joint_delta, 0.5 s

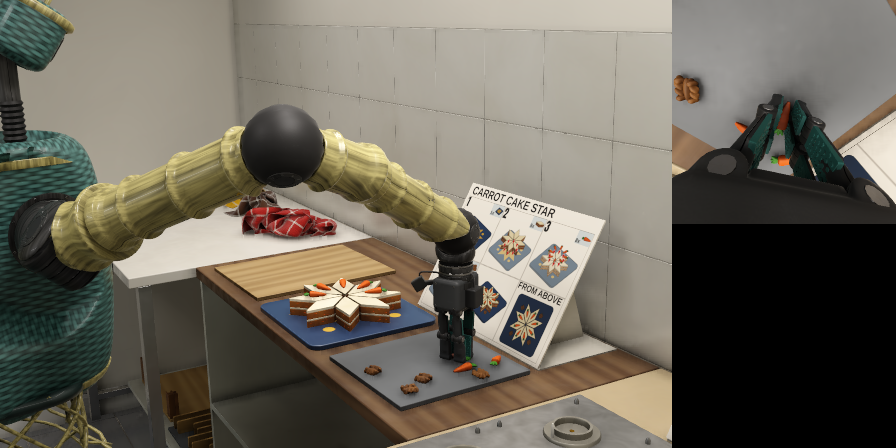R joints 140 57 18 101 -68 -61 -90, 696 -523 30, 0 0 -100, 93 37 0, 15. Torso joints 591. Base. Camera -272 -1744 677, 49 84 -25, 86 -51 -4

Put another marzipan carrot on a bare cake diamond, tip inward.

R541486493523518483603498 T499 B500500500
